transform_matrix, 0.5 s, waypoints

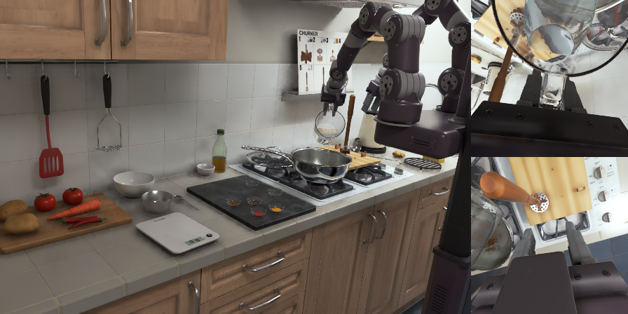R 426 -237 312, 34 -4 -94, -13 -99 0, 50. L 503 -62 296, 39 -40 -83, 72 69 1, 26. Base. Camera -593 1382 603, 73 -62 -29, -64 -77 6
right matrix: 0.930 -0.130 0.344 0.426 -0.123 -0.991 -0.044 -0.237 0.347 -0.002 -0.938 0.312; gripper: 0.050
left matrix: -0.567 0.724 0.392 0.503 0.601 0.690 -0.404 -0.062 -0.563 0.007 -0.827 0.296; gripper: 0.026
base: 0.000 0.000 0.000

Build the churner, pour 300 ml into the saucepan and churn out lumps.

right matrix: 0.930 -0.130 0.345 0.425 -0.122 -0.991 -0.045 -0.238 0.348 0.000 -0.938 0.312
left matrix: -0.563 0.723 0.399 0.502 0.597 0.690 -0.408 -0.061 -0.571 0.009 -0.821 0.298; gripper: 0.000
